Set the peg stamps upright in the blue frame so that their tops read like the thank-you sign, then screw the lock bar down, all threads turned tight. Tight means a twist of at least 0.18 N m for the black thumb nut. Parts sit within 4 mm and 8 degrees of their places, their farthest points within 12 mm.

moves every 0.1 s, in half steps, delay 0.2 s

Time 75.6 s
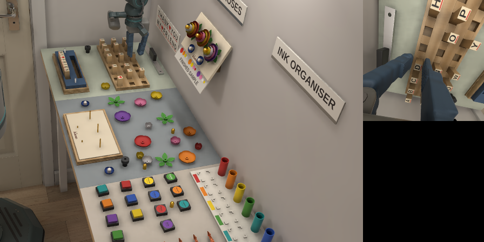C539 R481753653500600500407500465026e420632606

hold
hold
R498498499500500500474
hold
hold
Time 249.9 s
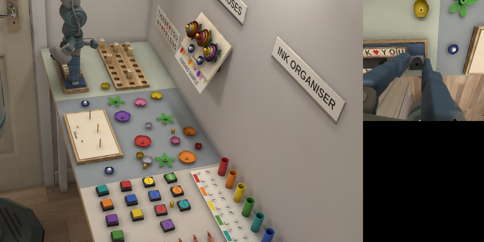C539 R434750595500600500511500401031e407596582

hold
hold
hold
hold
R494498498500530500500
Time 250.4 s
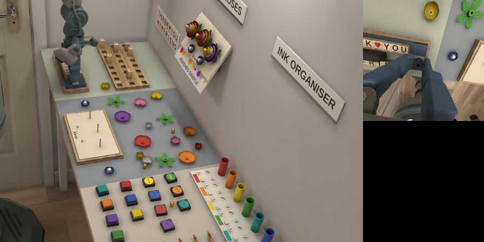C539 R434750596500600500524500403024e407596582

R491498499500562500500
R488498500502590501500
R487498501503604499500
R488498504503612499500
R487498506502612501500
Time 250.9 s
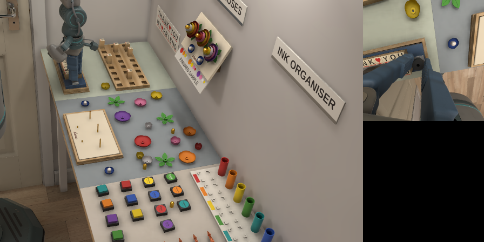C539 R433750596500600500477500403024e407596582

R489498510502614501500
R491498511502614501500
R494498510502614501500
R495498511501614498500
R498498511501614498500
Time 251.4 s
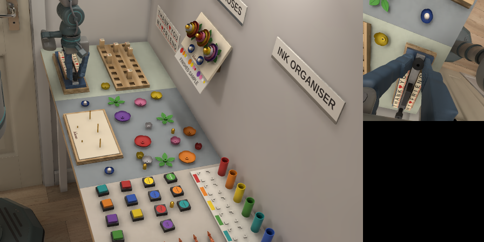C539 R431750598500600500405500469024e406596584

R500498512503614499500
R501498510503614499500
R504498509500614500500
R505498508500614500500
R506498506501614498500
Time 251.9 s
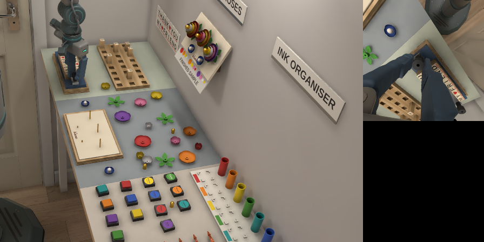C539 R431750601500600500424500565024e405596585

R508498503501612498500
R507498500501614498500
R508498498500614500500
R508498495500614500500
R506498494500614500500
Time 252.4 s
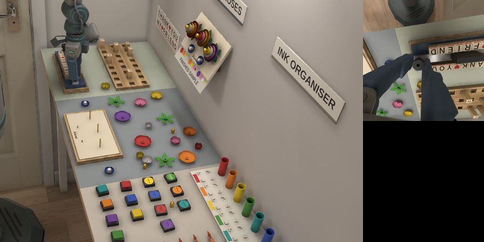C539 R434750602500600500516500599024e406597586

R505498492501614498500
R504498490501614498500
R503498488500614500500
R499498487500614500500
R497498486500614500500
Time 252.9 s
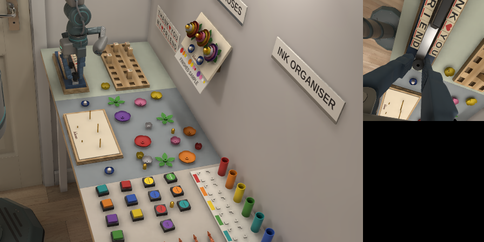C539 R436750600500600500593500537024e407597584

R494498487500612500500
R493498489500610500500
R492498490500598500500
R493498493499578502500
R494498494499546502500
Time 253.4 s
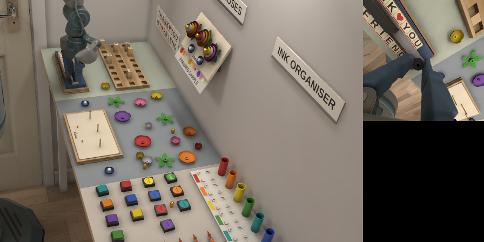C539 R436751597500600501581500442024e408597582

hold
hold
R498498499500500500500
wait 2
R498498499500498500510
R498498499500500500507
R498498499500500500500
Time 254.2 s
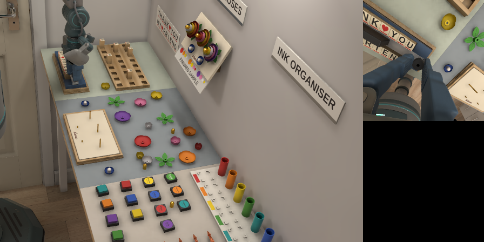C539 R435751597500600500561500421024e408597582

hold
R498496499500494500500
R503494499500468500500
R506494502500438500500
R507494507500410500500
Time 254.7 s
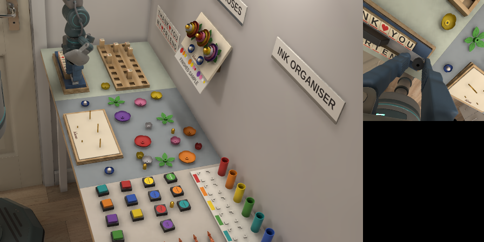C539 R435750596500600500563500422031e408597582

R505496510500392500500
R501498513500384500500
R498498515500382500500
R495498516501380498500
R493498515501380498500
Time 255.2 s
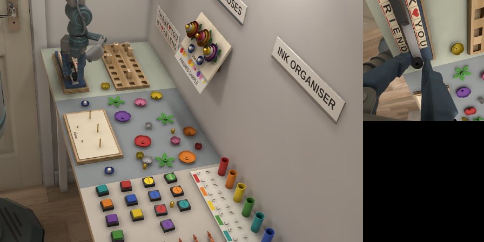C539 R437750598499600500600501491031e408597583

R491498511500382500500
R487498509500382500500
R484498507500382500500
R482498505500382500500
R483498501500380500500
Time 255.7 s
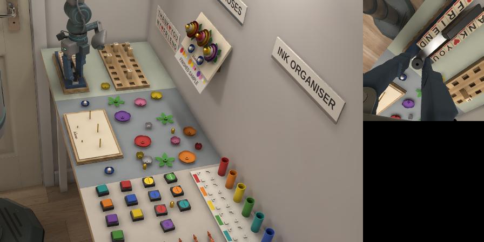C539 R436750602500600500556500583031e406597585

R483498497500380500500
R485496493500382500500
R486496491500382500500
R488498490500382500500
R490498486500382500500
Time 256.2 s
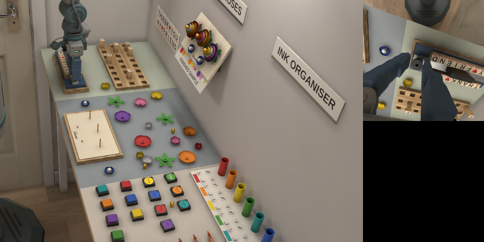C539 R432750602500600500454500589031e405596586

R492498486500380500500
R496498483500380500500
R499498483497382501500
R501498484497382501500
R504498486500382500500
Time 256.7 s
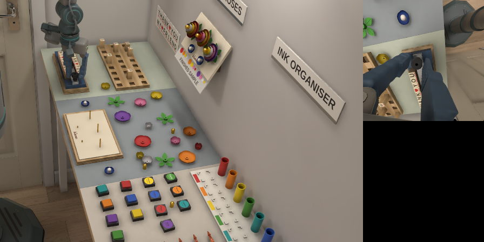C539 R430750599500600501400500502031e405595584

R507498488500380500500
R511498490498380499500
R511498493498382499500
R510500495500394500500
R510500499500408500500
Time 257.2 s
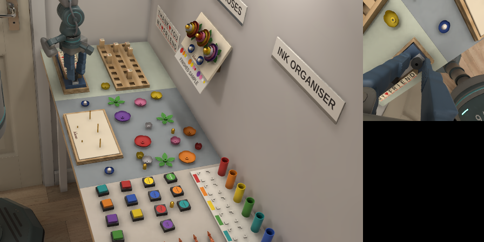C539 R432750596500600500451500413031e406595582

R506500502498434499500
R502500504498458499469
R499500502500480500500
hold
hold
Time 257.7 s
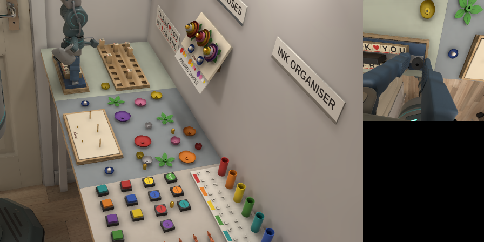C539 R434750596500600500520500402031e407596582

hold
hold
R496498500500532500500
R491498499501566498500
R488498500501596498500
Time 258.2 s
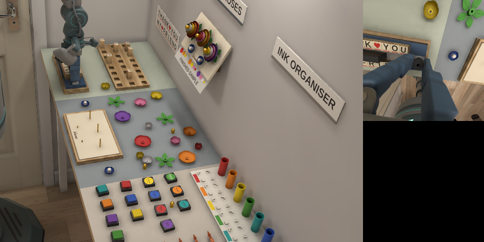C539 R434751596500600500523500403024e407596582

R486498503502612501500
R487498506502620501500
R489498507502622501500
R489498510503622499500
R491498511503622499500
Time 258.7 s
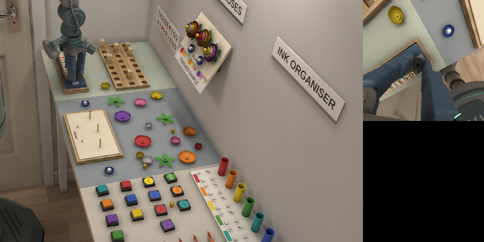C539 R432751596500600499443500418024e406596583

R495498511503622499500
R497498512502622501500
R500498512503622499500
R501498510503622499500
R504498509501624498500
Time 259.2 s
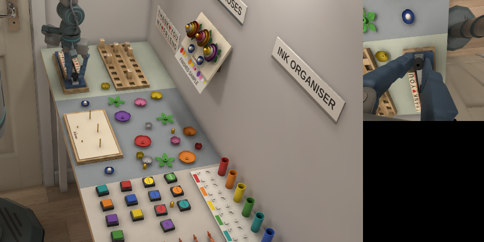C539 R431751599500600499401500513024e405596585

R505498508500624500500
R507498504500622500500
R508498503501622498500
R507498500501622498500
R508498498501622498500
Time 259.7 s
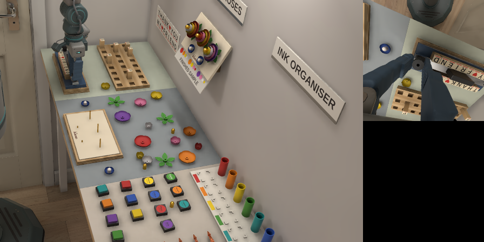C539 R433751602500600500467500594024e406597586

R508498495500622500500
R507498493500622500500
R504498490500622500500
R503498488500622500500
R501498487500622500500
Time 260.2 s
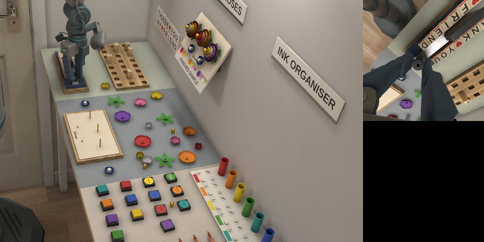C539 R436751601500600500569500572024e407597585

R499498487500622500500
R495498485500622500500
R494498487500620500500
R493498489500606500500
R492498490500584500500
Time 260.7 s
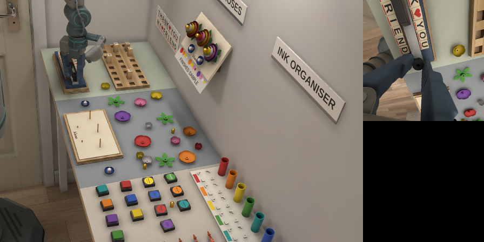C539 R436751598500600500596500472024e408597583

R494498494500550500500
hold
hold
hold
R498498499500500500510
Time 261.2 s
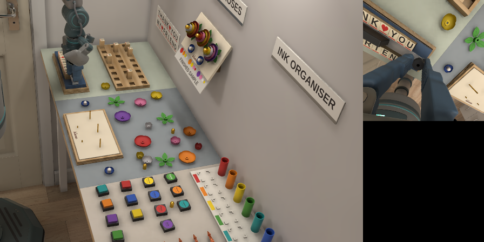C539 R435751597500600500561500421024e408597582

R498498499500498500507
hold
hold
R500496500500484500500
R504492500500456500500
R508490503500424500500
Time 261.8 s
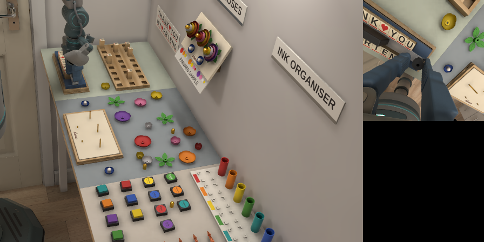C539 R435751596500600500562500422031e408597582

R506494509498402499500
R504498512498388499500
R500498514500384500500
R498498515500384500500
R493498515500384500500
